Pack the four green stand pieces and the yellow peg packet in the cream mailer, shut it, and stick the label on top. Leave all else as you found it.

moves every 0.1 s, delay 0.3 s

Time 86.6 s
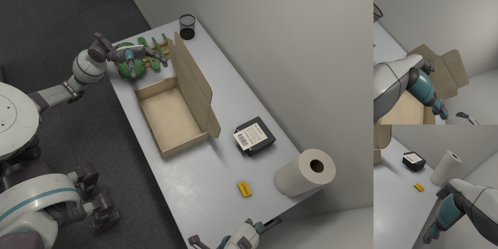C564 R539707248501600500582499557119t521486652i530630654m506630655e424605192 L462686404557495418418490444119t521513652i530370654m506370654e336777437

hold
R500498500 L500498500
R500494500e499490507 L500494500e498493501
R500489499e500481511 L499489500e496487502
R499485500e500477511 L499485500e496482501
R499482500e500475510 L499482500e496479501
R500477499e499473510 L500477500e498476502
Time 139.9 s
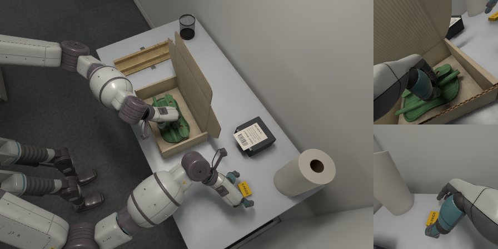C564 R555730290560577524537500407064t522501653i522615654m509555593e416706242 L481738363502600504409504458009t522458653i530429655m506428654e375700431

R506524504t499506500i499494500e501505509 L500497500t500500499i500499500m500498500
R506521503t499506500i499494500e501505509 L500493500t500501500i500499500
R506513502t500505500i500494500e501502507 L501482500t500505500i500494500m500495500
R503508501t500505500i500494500 L500472500t500508500i500490500m500491500
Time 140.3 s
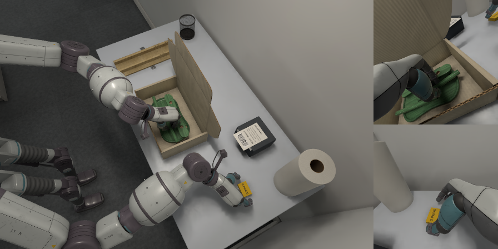C564 R557739292559577524537500407051t522509653i522606654m508555593e416708245 L481738363502600504409504458013t521460653i530427655m506427655e375700431

Rt499505500i500495500 L496466502t500510500i500488500m500488500e507486506
R500505500i500495500 L492466505t500509500i500490500m500490500e505486510
Rt499505500i500495500 L487468512t500505500e499489516
Ri500495500 L480475518t500502500e492495521
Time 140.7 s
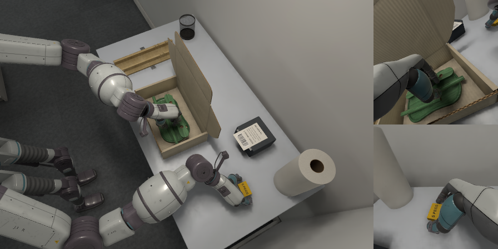C564 R559743293560577524537500407043t522514653i521600654m508555593e417709247 L481730363503600504409504458022t521465653i530422655m506422655e377698432

Rt498504500i500495500 L475483522e485499525
Rt498504500 L473490524e482501525
Rt498504500i500496500 L479494519e484501520
Rt498504500i500496500 L486498512e489501513
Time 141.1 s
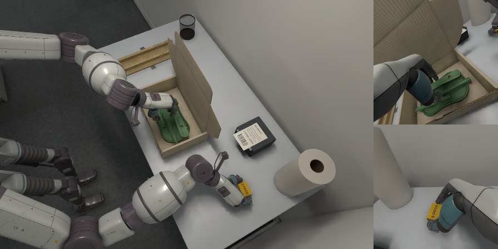C564 R559743292560576523537500407038t523518653i522597654m508555593e417709247 L473716369503600504409504458040t521473653i530412655m506412655e374694441

Rt498504500i500496500 L494499505
Rt498500500i499500500
Rt499504500i500497500m500500499
Rt498508499i500494499m500500496
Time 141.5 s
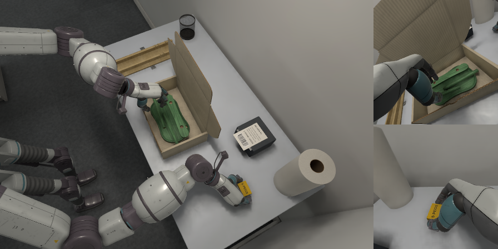C564 R559743293560576524537500407035t523519653i522594655m509554593e417709247 L465713376503600504409504458040t521473653i530412655m506412655e369694448

Rt499510499i501492499
Rm500500496
Rt498510499i500491499m500500496
Rm500500496 L502501500
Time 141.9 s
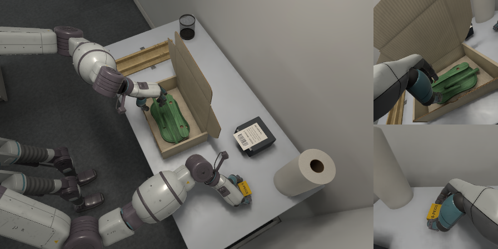C564 R559743292560576524537500407033t523520653i522593655m509555590e417709247 L465713376502600504409504458040t521473653i530412655m506412655e369694447

hold
Rt499510499i501490499m500500496
L501500499
Rm500500496
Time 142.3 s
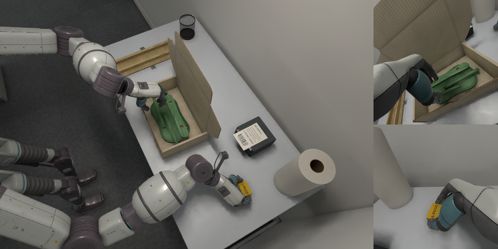C564 R559743292560576524537500407032t523521653i522593654m509555585e417709247 L465713376502600504409504458040t521473653i530412655m506412655e369694447

Lt500501500i500498500m500500499
R500505501m500501497 Lt500509502i498488502m500511493
Lt500524502i496473502m501527474
Lt501531500i494469499m502532451
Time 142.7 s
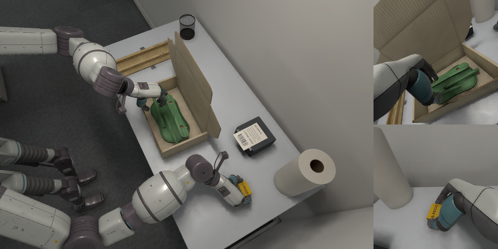C564 R559743292560576524537500407032t524521653i522593655m509555582e417709247 L465713376502600504409504458040t521473653i530412655m506412655e369694447

Lt501530498i494473496m503521452
Lt500520497i495484496
Li498492498m500502489
Lm500500494
